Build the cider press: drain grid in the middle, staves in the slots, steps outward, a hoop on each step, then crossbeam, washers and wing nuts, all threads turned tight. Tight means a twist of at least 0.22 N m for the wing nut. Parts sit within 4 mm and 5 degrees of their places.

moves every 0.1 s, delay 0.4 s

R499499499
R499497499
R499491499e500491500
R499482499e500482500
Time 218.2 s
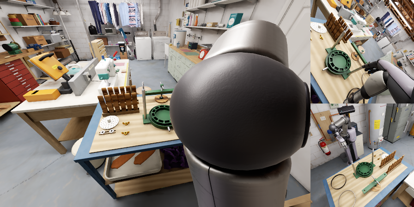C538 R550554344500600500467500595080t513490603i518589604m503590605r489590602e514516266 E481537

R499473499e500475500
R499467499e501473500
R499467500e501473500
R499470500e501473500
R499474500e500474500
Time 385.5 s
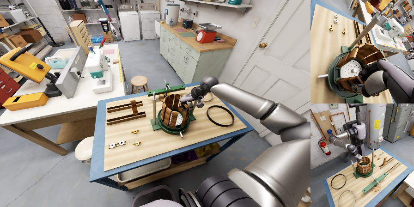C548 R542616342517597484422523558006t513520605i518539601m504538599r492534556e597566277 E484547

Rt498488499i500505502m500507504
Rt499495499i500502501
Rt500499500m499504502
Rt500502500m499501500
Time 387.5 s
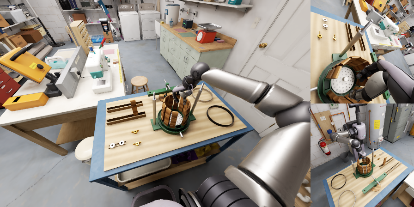C548 R526602349518597483429525566028t510507605i518548605m503548605r492534556e585551288 E484547

R437492517499522501500
R436501514500522502500
R437510511501520502500
R438519509502517501500e444505514
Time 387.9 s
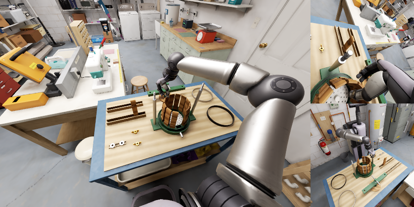C548 R505597357517596478441528575028t510507605i518548605m503548605r492534556e565543298 E484547

R441525507503515500500
R445532505503512500500
R452536504503509500500
R466535502502506500500
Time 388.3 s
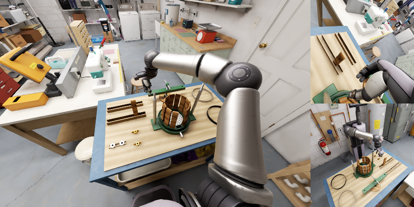C548 R483600362510596474461527588028t510507605i518548605m503548605r492534556e545540304 E484547

R481531501502504500500
R493527500
R498523499
R500515498
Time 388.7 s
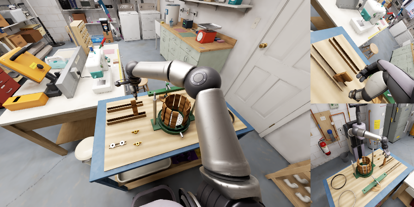C548 R466612364507597476472525593028t510507605i518548605m503548605r492534556e528546307 E484547

R500507498
hold
R500499499
hold
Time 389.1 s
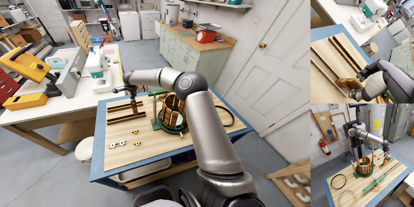C548 R464620364507597477474524593028t510507605i518548605m503548605r492534556e524549308 E484547

Rt502510500i500493498m500493497
Rt502513500i500493497
Rt502513500i500493497m501493496
Rt501510500i500496498m501496497
Ri500496498m500497498
